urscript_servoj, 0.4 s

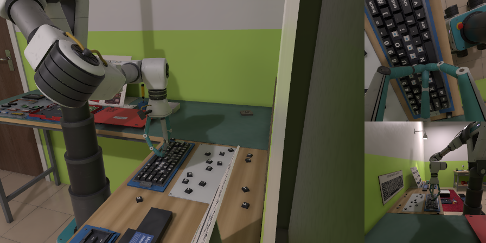R joints 56 33 -103 126 48 -84 -31, 337 -29 24, 0 0 -100, -63 78 0, 0, tips 0 -5 198, 5 1 199, -3 2 199. Torso joints 488. Base. Camera 628 -826 474, -24 90 -37, 97 25 -3
servoj([0.9743, 0.5792, -1.7896, 2.1954, 0.8359, -1.4590, -0.5323])
rq_move(255)
set_thumb([0.000, -0.005, 0.198])
set_index([0.005, 0.001, 0.199])
set_middle([-0.003, 0.002, 0.199])
set_torso([0.488])
set_base([0.000, 0.000, 0.0000])

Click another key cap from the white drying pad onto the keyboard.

servoj([1.0351, 0.5413, -1.6942, 2.0649, 0.9657, -1.4585, -0.5499])
rq_move(206)
set_thumb([0.000, -0.022, 0.199])
set_index([0.020, 0.011, 0.199])
set_middle([-0.020, 0.012, 0.199])
